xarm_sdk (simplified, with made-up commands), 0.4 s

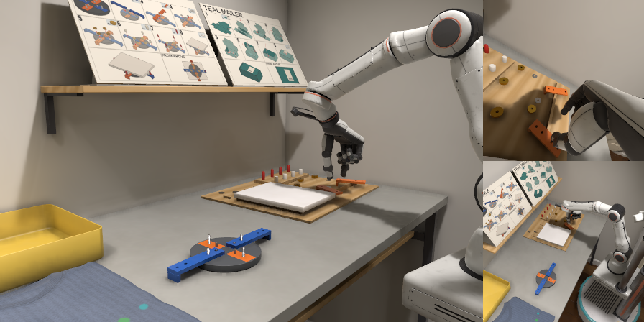R 623 -101 85, 1 0 -100, 5 -100 0, 28, tips 21 32 176, 22 101 178, 9 62 105, -14 57 94, -31 55 84. Base. Camera -263 913 358, 81 -56 -18, -57 -82 0
arm.set_servo_cartesian([623.3, -101.5, 84.9, -179.8, -0.6, 2.7])
arm.set_gripper_position(177)
arm.move_thumb(21.3, 31.7, 176.3)
arm.move_index(21.7, 101.0, 178.1)
arm.move_middle(9.1, 61.8, 105.3)
arm.move_ring(-14.0, 57.0, 93.9)
arm.move_little(-30.6, 55.3, 84.4)
base.move(0.0, 0.0, 0.0)

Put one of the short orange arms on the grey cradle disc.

arm.set_servo_cartesian([655.1, -197.3, 85.3, -180.0, -10.2, 24.7])
arm.set_gripper_position(179)
arm.move_thumb(21.4, 31.6, 176.3)
arm.move_index(21.5, 101.5, 178.0)
arm.move_middle(9.2, 61.7, 104.8)
arm.move_ring(-14.1, 57.4, 93.7)
arm.move_little(-30.3, 55.3, 84.5)
base.move(-0.1, 0.1, 0.0)
